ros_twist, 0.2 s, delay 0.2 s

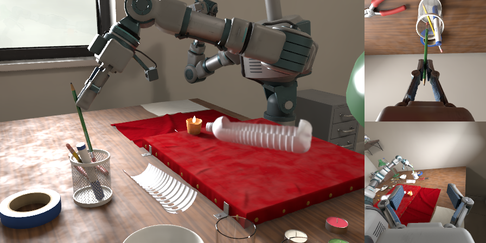R 345 -242 1133, 65 76 -7, 72 -64 -27, 96. L 675 543 955, 56 12 -82, -22 97 -1, 6. Base. Camera 592 1272 1124, -15 -95 -29, -99 16 1

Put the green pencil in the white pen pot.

right_twist: {linear: {x: 0.000, y: 0.000, z: 0.000}, angular: {x: 0.00, y: 0.00, z: 0.00}}
right_gripper: {position: 0.096}
left_twist: {linear: {x: -0.023, y: -0.002, z: -0.126}, angular: {x: 0.00, y: 0.00, z: 0.00}}
left_gripper: {position: 0.000}
cmd_vel: {linear: {x: 0.000, y: 0.000}, angular: {z: 0.00}}
